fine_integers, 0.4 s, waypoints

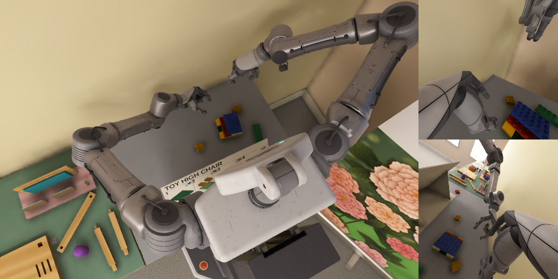R 492 -239 255, -2 3 -100, 25 97 2, 35, tips 14 15 125, 16 86 127, 7 47 80, -11 43 71. L 523 -105 98, -47 -51 -72, -74 67 0, 28, tips 14 -20 134, 16 -82 135, 7 -47 80, -11 -43 71. Base. Camera 16 186 1335, 28 -18 -94, -45 -89 4
49240,-23946,25470,-3852,-30916,-365,3492,1366,1535,12484,1643,8592,12652,690,4701,8032,-1110,4308,7130,52329,-10526,9758,9751,-22099,3897,2816,1355,-1975,13368,1636,-8155,13545,689,-4667,8047,-1063,-4348,7108,0,0,0

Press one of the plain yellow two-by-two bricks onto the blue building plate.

49330,-24007,25441,-3837,-30898,-320,3498,1358,1527,12484,1571,8543,12699,620,4699,8046,-1112,4308,7141,51081,-22853,6134,5751,-23247,2310,2788,1368,-1954,13370,1635,-8162,13544,689,-4669,8057,-1063,-4348,7117,15,5,2
